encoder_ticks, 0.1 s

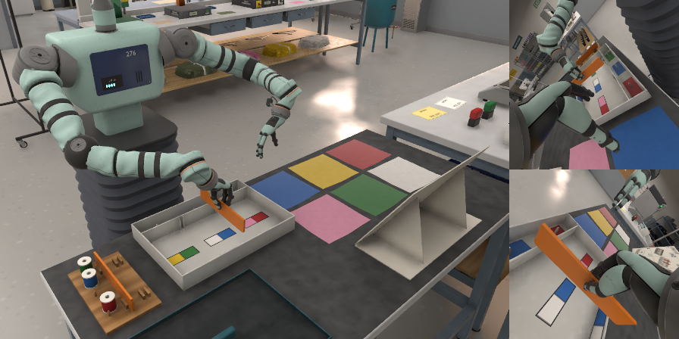R joints 56 12 -57 62 96 -67 -27, 463 76 118, -1 0 -100, 0 100 0, 0, tips 13 34 104, 17 46 105, 4 46 105. L joints 12 64 -14 101 123 -87 -37, 381 338 190, 0 0 -100, -22 98 0, 81, tips 13 10 103, 18 -89 104, 3 -89 105. Torso joints 377. Base. Camera 1342 -539 856, -66 56 -50, 65 76 0
2685,2185,1398,2751,3142,1283,1743,0,13,34,104,17,46,105,4,46,105,2190,2779,1886,3195,3442,1060,1631,81,13,10,103,18,-89,104,3,-89,105,377,0,0,2048

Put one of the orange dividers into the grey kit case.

2712,2122,1398,2675,3130,1300,1728,0,17,62,89,16,27,95,4,36,100,2190,2779,1886,3195,3442,1060,1631,81,13,10,103,18,-89,104,3,-89,105,377,0,0,2048
